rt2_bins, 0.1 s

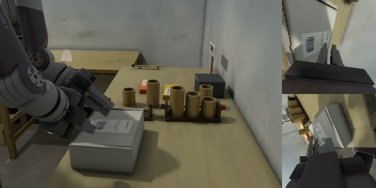R 512 -107 928, 13 70 -71, -13 -69 -71, 0. L 504 14 925, 78 16 -60, 59 12 80, 14. Base. Camera 817 -589 1232, -31 88 -37, 94 33 0

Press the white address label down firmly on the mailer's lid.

0 132 139 122 127 126 132 255 142 131 126 125 136 128 254 128 128 128
